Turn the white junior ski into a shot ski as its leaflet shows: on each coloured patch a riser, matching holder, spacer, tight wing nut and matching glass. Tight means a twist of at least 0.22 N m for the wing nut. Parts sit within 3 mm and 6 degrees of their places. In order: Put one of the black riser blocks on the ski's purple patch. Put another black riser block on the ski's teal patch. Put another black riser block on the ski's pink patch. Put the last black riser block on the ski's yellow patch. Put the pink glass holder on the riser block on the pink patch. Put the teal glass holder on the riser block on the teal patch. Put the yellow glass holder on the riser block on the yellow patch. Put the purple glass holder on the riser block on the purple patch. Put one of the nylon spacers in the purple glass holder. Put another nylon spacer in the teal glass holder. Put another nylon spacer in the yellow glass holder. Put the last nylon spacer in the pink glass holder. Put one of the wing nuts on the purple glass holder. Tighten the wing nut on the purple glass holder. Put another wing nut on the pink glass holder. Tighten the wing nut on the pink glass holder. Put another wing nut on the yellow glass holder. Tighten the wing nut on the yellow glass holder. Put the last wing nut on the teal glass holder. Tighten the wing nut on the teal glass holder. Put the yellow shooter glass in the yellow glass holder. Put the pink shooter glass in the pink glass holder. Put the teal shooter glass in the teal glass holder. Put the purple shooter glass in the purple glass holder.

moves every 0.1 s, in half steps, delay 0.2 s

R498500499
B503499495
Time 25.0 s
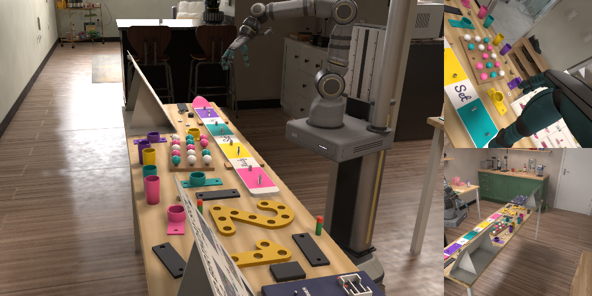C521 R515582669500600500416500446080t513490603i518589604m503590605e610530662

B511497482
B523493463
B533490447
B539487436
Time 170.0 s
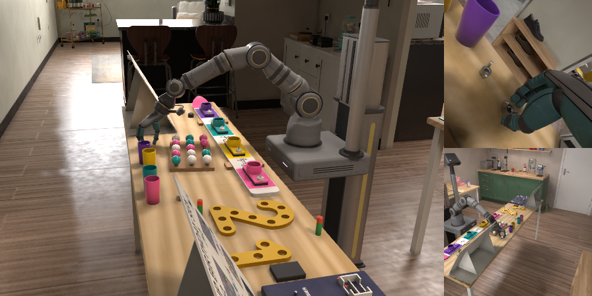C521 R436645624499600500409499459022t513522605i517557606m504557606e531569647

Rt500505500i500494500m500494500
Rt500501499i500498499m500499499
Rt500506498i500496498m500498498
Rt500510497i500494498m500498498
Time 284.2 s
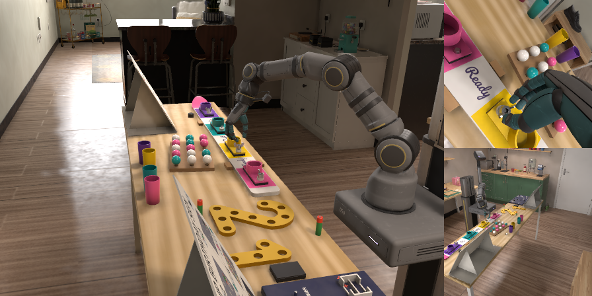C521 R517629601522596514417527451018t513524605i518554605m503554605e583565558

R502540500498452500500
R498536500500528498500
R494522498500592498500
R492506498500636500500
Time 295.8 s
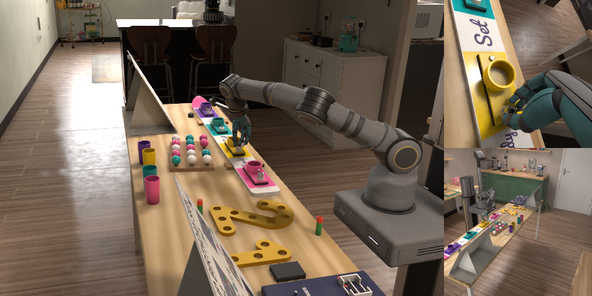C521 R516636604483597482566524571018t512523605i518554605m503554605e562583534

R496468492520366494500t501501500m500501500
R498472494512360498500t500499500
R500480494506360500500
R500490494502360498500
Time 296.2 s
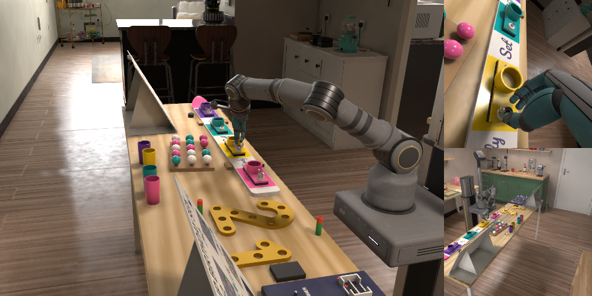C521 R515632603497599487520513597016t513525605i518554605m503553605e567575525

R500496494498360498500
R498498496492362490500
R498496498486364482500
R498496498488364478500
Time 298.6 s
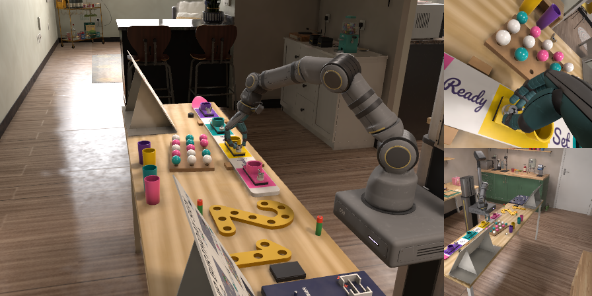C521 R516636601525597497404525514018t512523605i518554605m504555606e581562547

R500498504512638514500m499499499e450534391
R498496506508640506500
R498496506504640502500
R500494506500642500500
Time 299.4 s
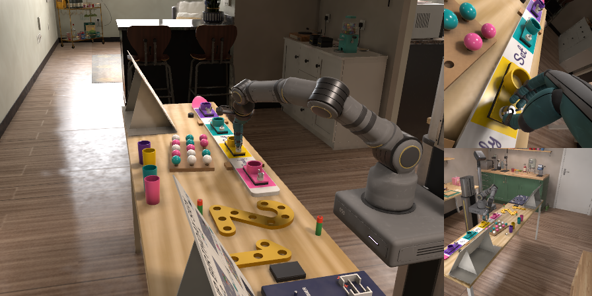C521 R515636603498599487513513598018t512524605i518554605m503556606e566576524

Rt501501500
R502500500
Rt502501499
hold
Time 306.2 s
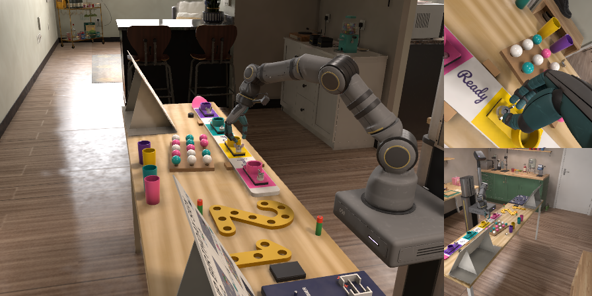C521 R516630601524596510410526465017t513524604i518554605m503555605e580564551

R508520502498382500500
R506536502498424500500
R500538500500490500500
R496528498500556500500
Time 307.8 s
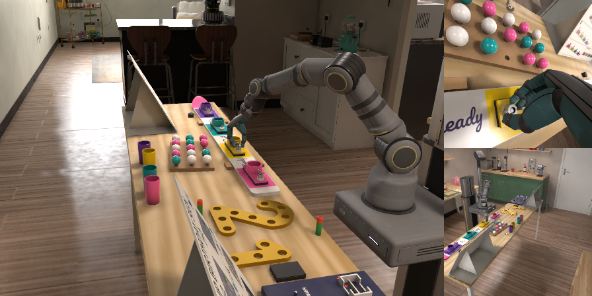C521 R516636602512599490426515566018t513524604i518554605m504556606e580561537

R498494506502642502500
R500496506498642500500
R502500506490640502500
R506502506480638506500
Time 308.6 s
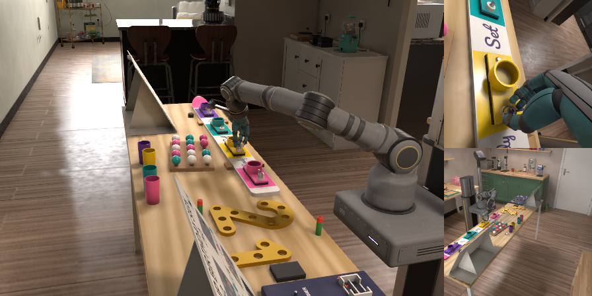C521 R516636604486598484560522577018t512523604i518554605m503555605e561584529

hold
hold
R496490498512458494500t501502501
R494480494522416490500e515474432
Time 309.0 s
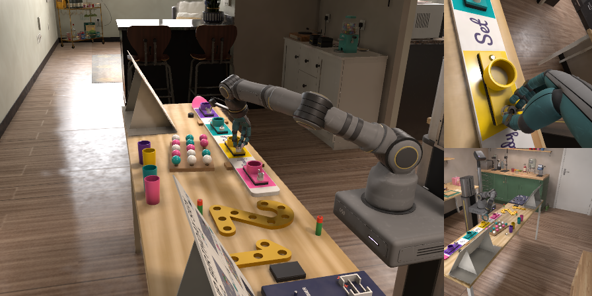C521 R516636604484597482566524571018t512523604i518554605m504554605e561585533

R494470492524378490500t501502500e533448418
R496466492520364494500m500501501
R498472494512360498500t500500499
R500480494506360500500
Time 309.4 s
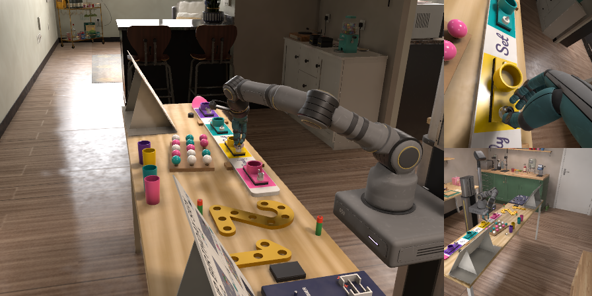C521 R515633603495599486529514595016t513525605i518554605m504553604e563582525

R500490494502360498500
R500496494498360496500t500499500
R498498496492362490500
R498498496486364482500e521488602
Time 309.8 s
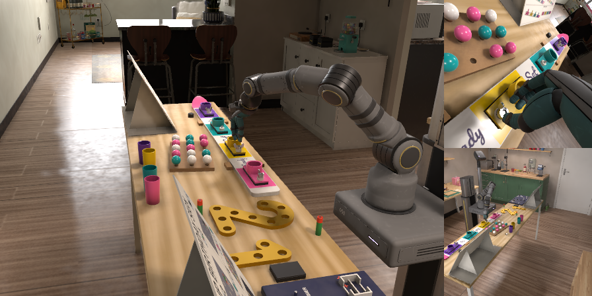C521 R516631602506599489454512588017t513525604i518554605m504554605e574566525

R498496498488364480500
R500498496492362482500
R504500496496360488500
R506500496498358494500
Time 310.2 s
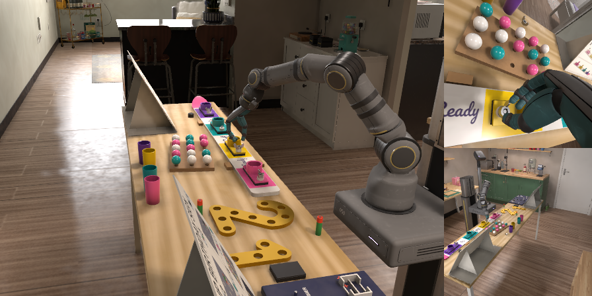C521 R516631601522597494408523531017t513524604i518554605m504554605e581560540

R506500498498358498500
R508500498498358500500
R508504500498358500500
R508512500498366500500
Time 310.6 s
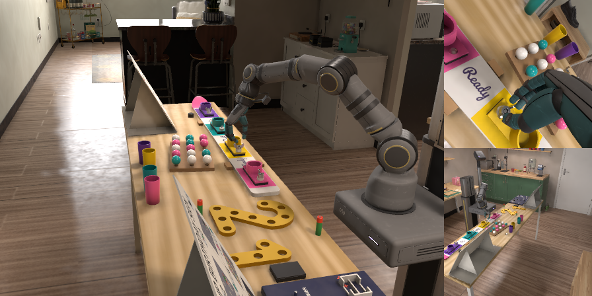C521 R516630601523596513414526456017t513524604i518554605m504554605e579565551

R506528502498404498500
R504540502498454498500
R498536500500524498500e496498488
R494522498500582500500e508468468
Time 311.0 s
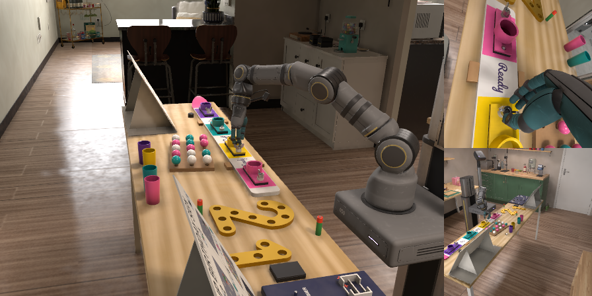C521 R517633602510597524462526411017t513524604i518554605m504554605e576574560

R492506498500622500500e517448452
R494500500500638502500e521444446
R494498502500642502500
R494498504500642502500
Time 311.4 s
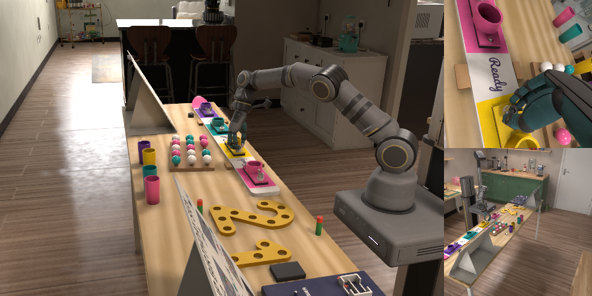C521 R517637602520597517429526435018t513524604i518554605m504555606e576572557

R494498504500640504500m499500499
R496496506502640508500m499499499
R498496506506638518500
R500496504512636524500e503482404
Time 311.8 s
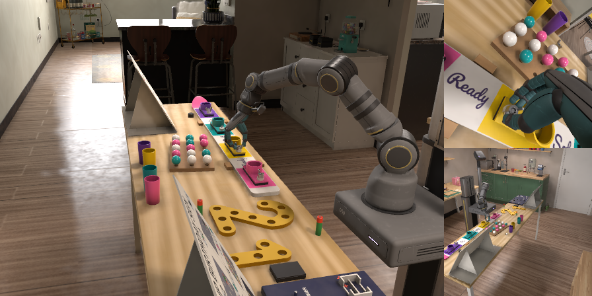C521 R516637601525597499403525505018t512524604i518554605m504556605e579565548

R502498504514636522500
R500496504512636514500
R500496506508640506500m500497499
R498494506504640502500
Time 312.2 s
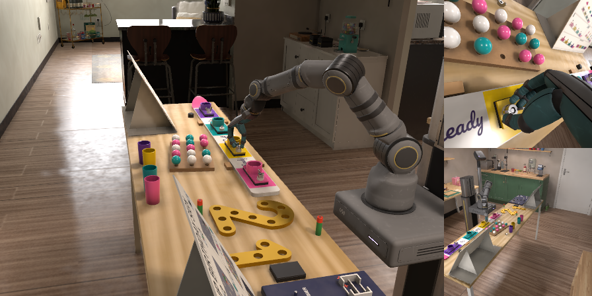C521 R516637602510599490433514573018t513524604i518554605m503556605e579561534

R500496508500642500500e421614461
R502498506496642500500
R504502506484640504500
R506504506476630508500t500501500
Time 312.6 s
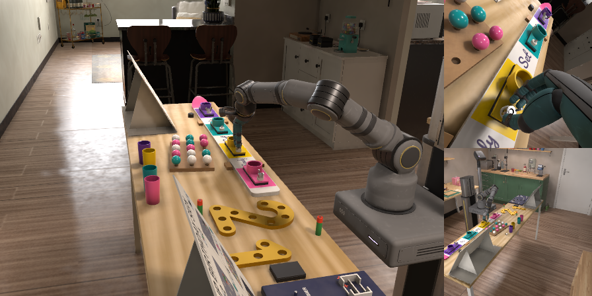C521 R515636603499599488503512599018t513523604i518554605m503555605e567575521

R508502504480594510500
R506502502488552506500m500498500
Rt501502500
hold
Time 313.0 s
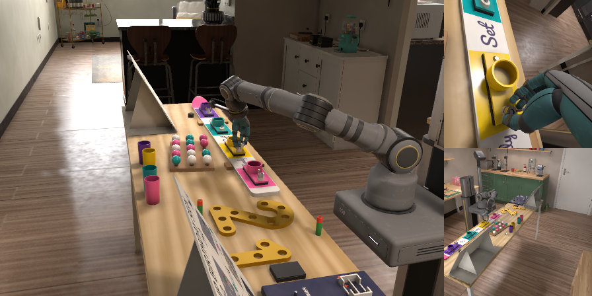C521 R516636604485597483563523574018t512523605i518554605m503554605e560586531

hold
R498500500498500500500
Rt501502500
hold
R500500500
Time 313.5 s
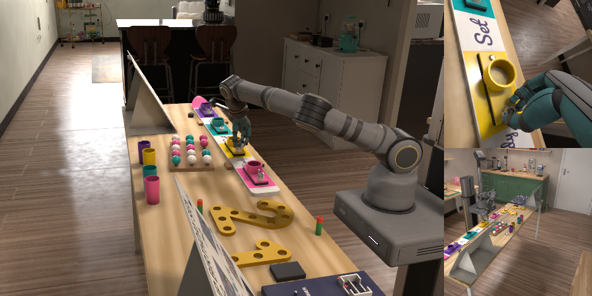C521 R516636604484597483566524571017t512524605i518554605m503554605e560586532

R498498498506488498500m500499500
R496494496518464492500m500499500
R494490494528440484500t501501499m500500501
R492486492536426479500t501501499m500501500
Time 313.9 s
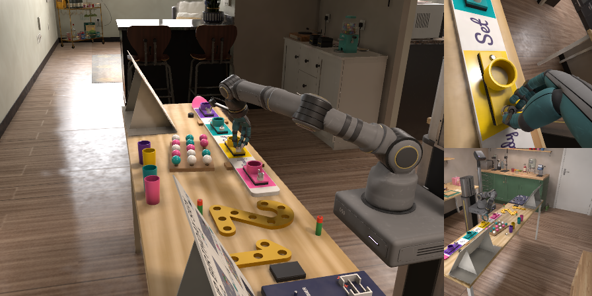C521 R516636604484597482565524572017t512524605i518554605m503554605e560586533

R494482492532410484500t500499500e525476416
R494476492522384494500e549436429
R500474492510362498500
R504478494504348500500
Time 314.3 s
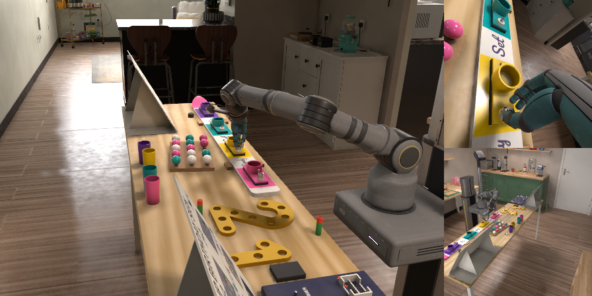C521 R515635603497600495535506593016t513525604i518554605m503554605e562585521

R506490494502344500500
R504496494500346500500
R502492494500348498500
R500486496496348494500
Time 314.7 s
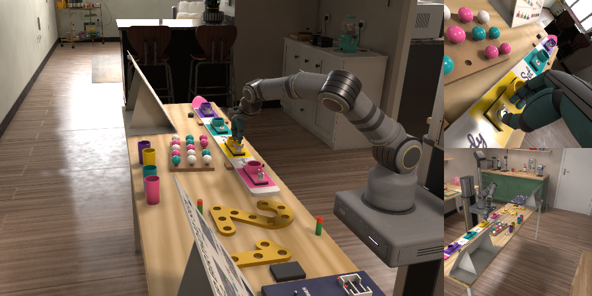C521 R515632602501600498458503591018t513524605i518554605m503555605e576565521

R500484500496346486500
R500490500496344480500e469542596
R502494500498342476500e449562587
R504498500504344476500
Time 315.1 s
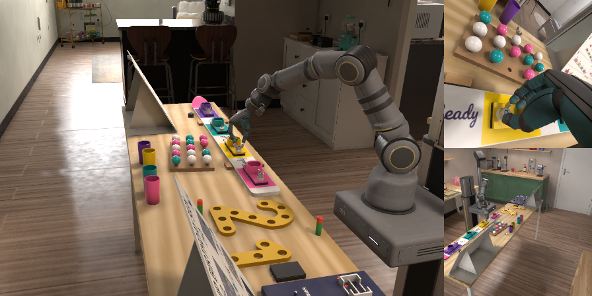C521 R516631601508600500404507528018t513524605i518554605m503555605e588556542

R506502500508344478500
R508508502510344484500
R508518502506366490500
R504534502502412494500
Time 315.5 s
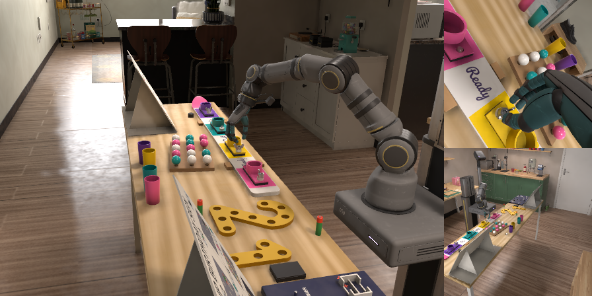C521 R517631601516598513419521445018t513524605i518554605m503555605e580566555

R502538500500478498500
R498530498498550500500
R496514498494602504500
R496502500490630510500e531438458
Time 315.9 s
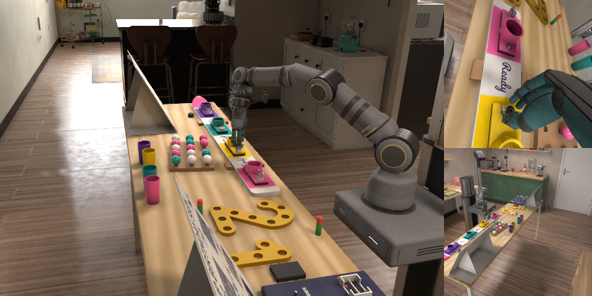C521 R517635602510597524463526411018t513524605i518554605m503555605e575576561

R496498502488638516500
R496498502490638522500
R498498502492638524500t501504499i500498499
R498498500498638526500t501508498i500496499m500497499
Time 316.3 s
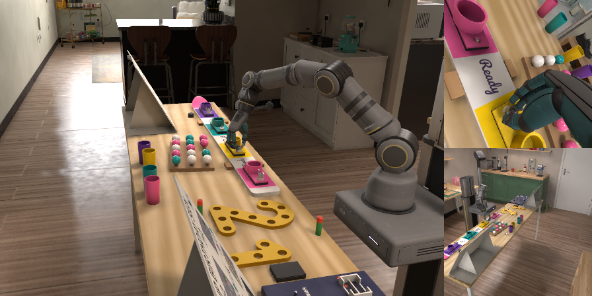C521 R517637601517598511417520448018t512523605i518554605m503555605e579568556

R498500500502640522500t501511497i500494498m500496498
R496502500506640516500t501510497i500494498m500495498e501480400
R496502502506642512500t501508498m500495498
R494500506506642506500t501505499
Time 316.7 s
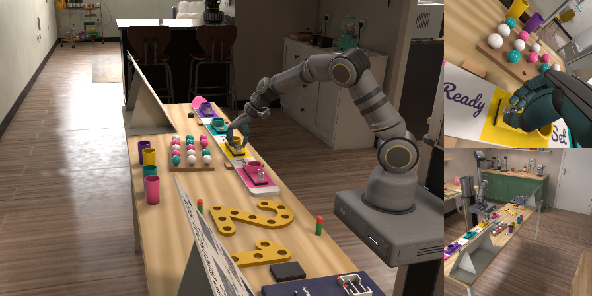C521 R516637601507600499403507522013t512527604i518551604m504555605e586558545

R494496506506640504500i499498500m500495499
R494494508506636500500
R494494508506632498500t501504499m500496499e405644421
R496496506504624498500t502503499i500501500m500498499e418634469
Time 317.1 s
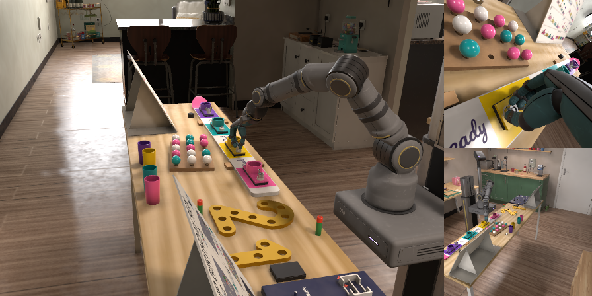C521 R516637602501600497447503585009t512529603i518549604m504554605e577563525

R500498506504616498500t503503499i500502500m500499499
R502498506502608498500t505503499i500504501
R502498506502600496500t506502500
R504498504500592496500t505505499i500500501
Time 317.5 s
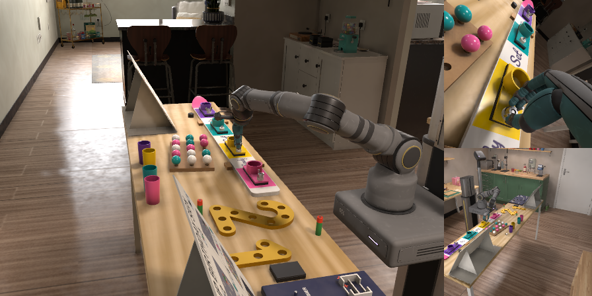C521 R515637603499600498515502599013t508526604i517549604m504555606e563584516

R504498504500580496500t506507499i500498500m499497499
R504498502500568498500
R506498502500552498500
Rt509506500
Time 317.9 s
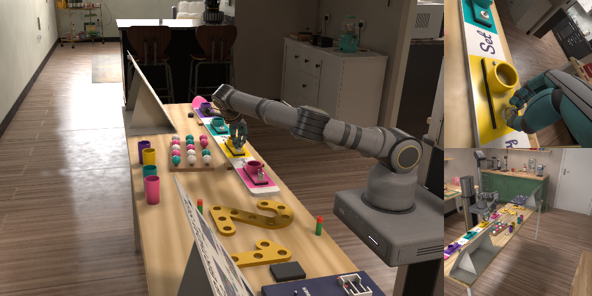C521 R515637604499600500563501578015t505525604i517551605m505556606e558593527

R504498498498516498500t509505500i500501500
R504498498t509504500
Ri500502500
Rt510503500
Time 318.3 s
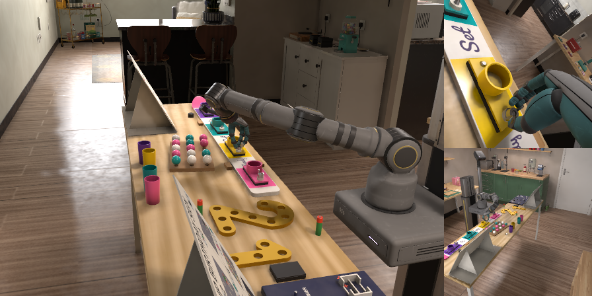C521 R515637604499600500578501563015t503524604i517550605m505556606e557596535

R504498498498496500500t509503500m499497499
R502496496496460502500i500501500m499498499
R500492494494418502500t509502501i500502501e515462406
R500480494496418502500t509501501i500503501m499500500
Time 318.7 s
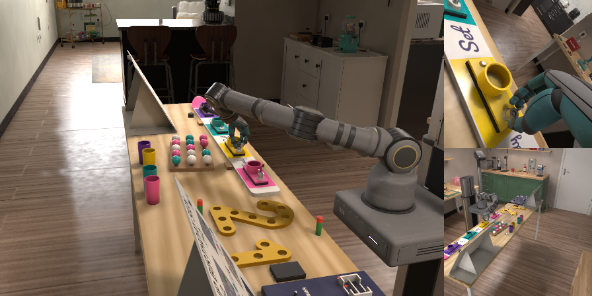C521 R515637604499600500578501563017t503524604i517551605m505555606e557596536

R502464496498444500500t507500501
R502454498504478498500t506500500m499499500
R500450498506494496500
R500462498506500496500t501500500
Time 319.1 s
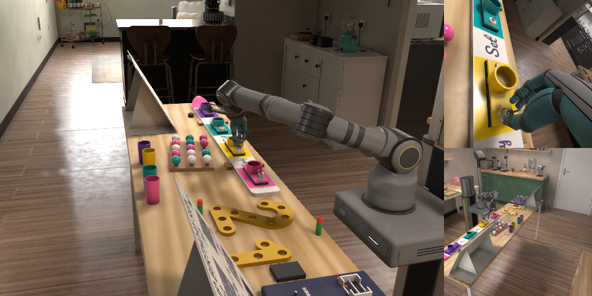C521 R515633603498600497548504588018t512524605i517554605m504555606e559590524

R500478498504500496500t499500500
hold
hold
hold
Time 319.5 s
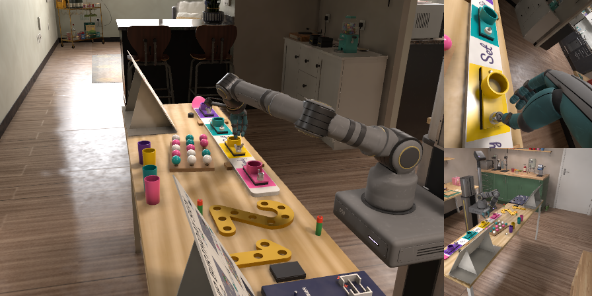C521 R515628603500600500547500588018t513524605i517554606m503554606e560588523

B501498500
B503489500
B507475500
B511460500
R496504506 B515448499
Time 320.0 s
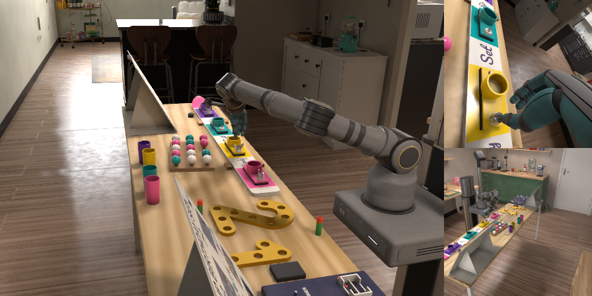C521 R515627604500600500547500588017t513524605i517554606m503554606e560588524

B517440499
B518437499
B517438500
B516443499
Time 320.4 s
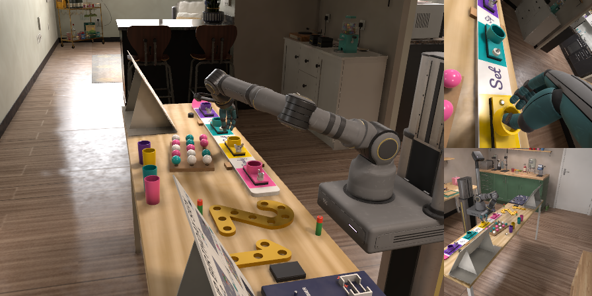C521 R504628621500600500547500588017t513524605i517554606m503554606e549588541

B514452499
B510464499
B506478500
hold
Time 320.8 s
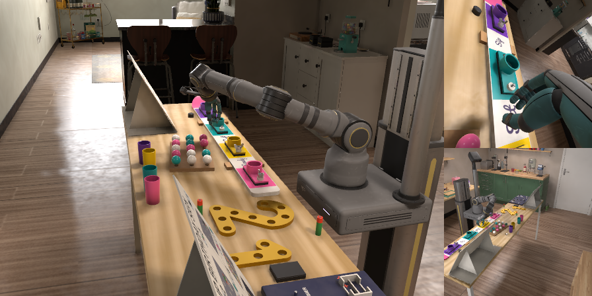C521 R492628642500600500547500588017t513524605i517554606m503554606e537588561

hold
hold
hold
hold
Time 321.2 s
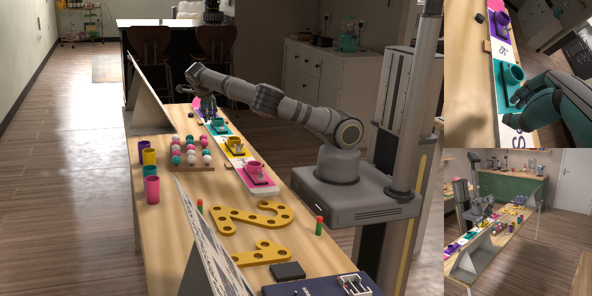C521 R489628647500600500547500588017t513524605i517554606m503554606e534588566

R484496486500488500500t500498500i500503500m500503500
R465494471500472500500
R439494451500454500500t500498500
R423496437500440500500
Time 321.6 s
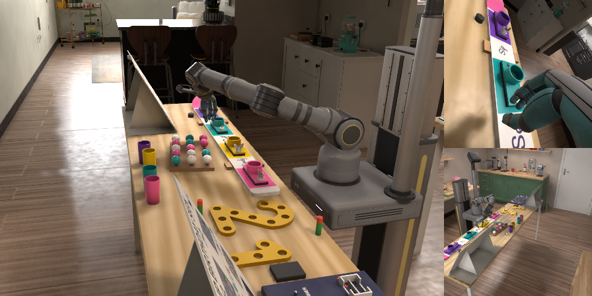C521 R489628646500600500546500589018t513524605i517555606m503555606e534588566

R409498428502430500500
R403498422502424500500
R398498418502422500500
R396498416500420502500
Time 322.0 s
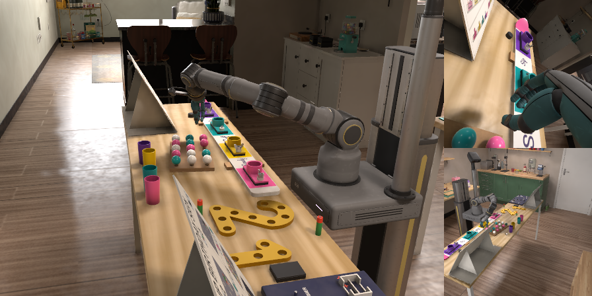C521 R478627638500600500518500598022t513522605i517557606m503557606e536586561

R396500416500420502500e504494494
R396502416500420502500
R398506418500420502500
R401512420500422502500
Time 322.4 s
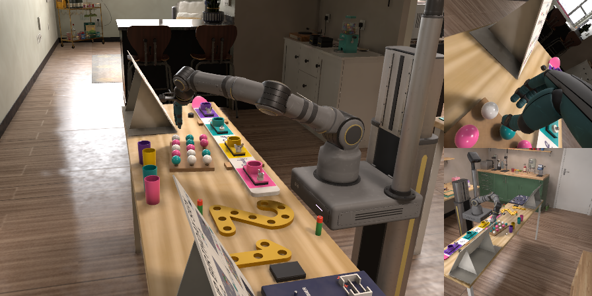C521 R461627624500600501474499597022t513522605i517557606m503557606e537584558

R411522430500428502500
R425532441500436502500
R447540459500450502500
R470542477498464502500
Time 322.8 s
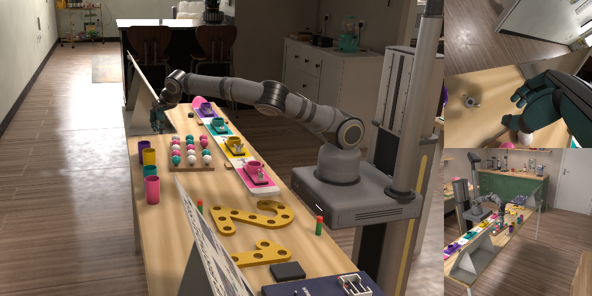C521 R445629611500600502436499577022t513522605i517557606m503557606e536585562

R486532490498480502500
hold
hold
hold
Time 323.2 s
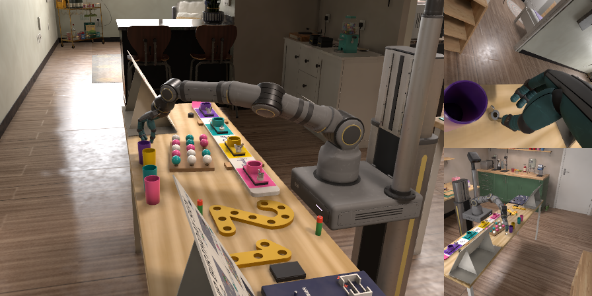C521 R438635606499600501419498559022t513522605i517557606m503557606e534587565

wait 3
R500498502
hold
hold
R500500502
hold
hold
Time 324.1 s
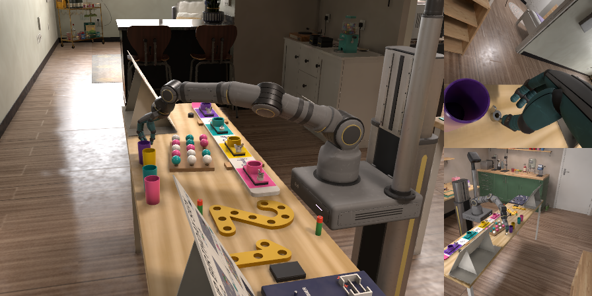C521 R437636606498600501419498558022t513522605i517557606m503557606e534587565

R500514500
R500530500500498500500
R500544500
R500548500
R500542500
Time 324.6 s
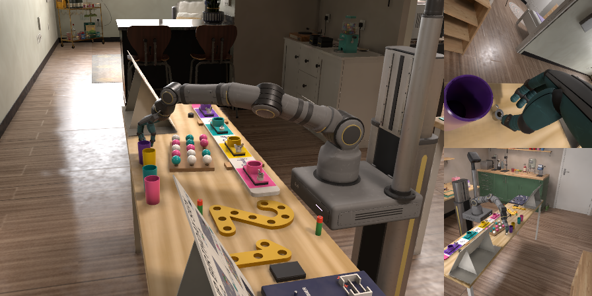C521 R437639606498600501418498558022t513522605i517557606m503557606e534587565

R500534500t500504500i500496500m500497500
R500522500t500506500i500494500m500494500
Ri500494500
Rt500505500i500494500m500494500
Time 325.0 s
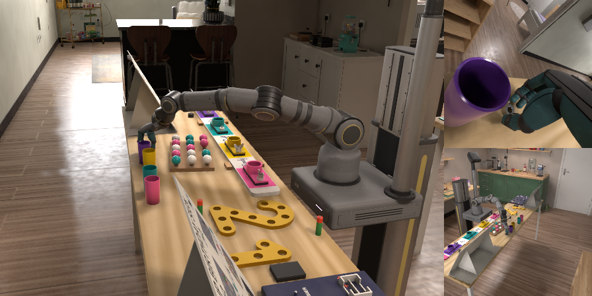C521 R437645606498600501418498557020t513523605i517556606m503556606e534589564

R500502500t500501500i500497500m500494500
Ri500499500m500494500
Rt500500499i500499499m500494499
Rt500506499i500494499m500499499
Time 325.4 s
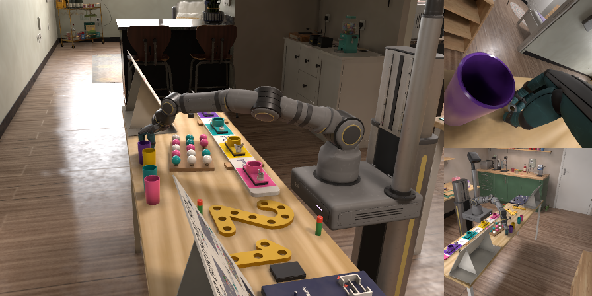C521 R437646606498600501418498557011t513526605i518552606m503549606e533590564

Rt501511497i500492497m501499498
R502486500500496500500i500493498
R502464502500490500500t501511497i500493498
R510434510500480500500m500498499
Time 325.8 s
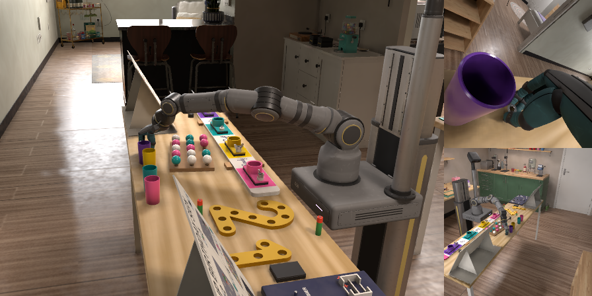C521 R437646606498600501418498557009t513527605i518550606m503548605e533590564

R524414522500468500500i499492497e526436522
R545412539500458500500m500497499e537420531
R563422553500452500500t501511497
R577442565500448500500
